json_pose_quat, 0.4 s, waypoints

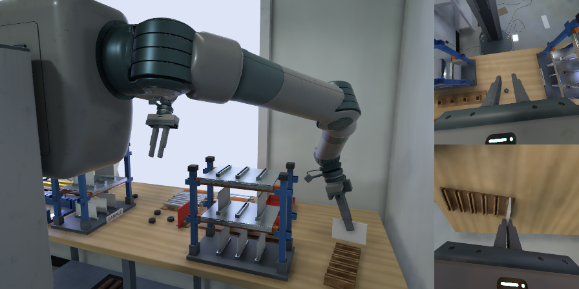R 672 -592 896, -5 -34 -94, 99 -16 0, 4. L 618 138 1109, -43 0 -90, -1 100 1, 30. Base. Camera -373 -507 1342, 92 35 -17, 36 -93 0
{"right": {"position": [0.672, -0.592, 0.896], "rotation": [0.114, 0.750, 0.637, -0.132], "gripper": 0.004}, "left": {"position": [0.618, 0.138, 1.109], "rotation": [0.219, 0.004, -0.976, -0.002], "gripper": 0.030}, "base": [0.000, 0.000, 0.000]}

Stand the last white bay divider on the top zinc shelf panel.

{"right": {"position": [0.638, -0.546, 1.056], "rotation": [0.091, 0.838, 0.518, -0.147], "gripper": 0.000}, "left": {"position": [0.617, 0.139, 1.109]}}
